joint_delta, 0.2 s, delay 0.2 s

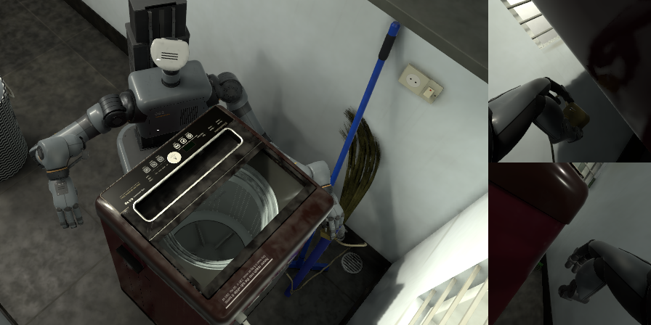R joints 6 63 43 131 69 -97 25, 455 -430 820, 29 1 -96, 96 -6 29, 37, tips 17 20 124, 26 73 124, 6 73 124, -15 74 121. L joints 31 24 13 97 22 -59 -1, 725 392 686, 58 0 -82, -82 0 -58, 33, tips 17 -12 124, 26 -76 125, 6 -45 63, -14 -43 57. Torso joints 244. Base. Camera 1129 -343 2262, -42 29 -86, 36 92 14

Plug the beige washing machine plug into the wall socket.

R495495500504497502499499t500500500i500500500m500500500r500500500 L496499499500500505499485t503478497i498522495m500500500r500500500 T543 B500500500
